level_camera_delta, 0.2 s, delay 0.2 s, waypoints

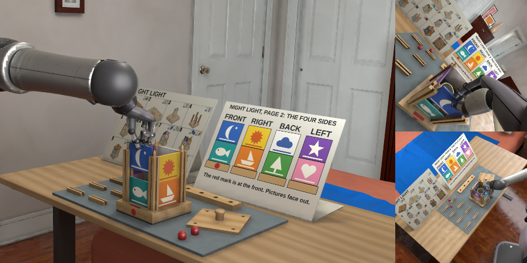R -133 325 1421, 6 100 0, 74 -4 67, 0, tips 13 32 104, 20 44 105, 5 46 105, -9 36 48. Base. Camera 526, 1 20 98, 100 -4 0

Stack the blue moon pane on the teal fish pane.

R501519500500500500500t502509497i498494498m500497498r500500500 B500500500
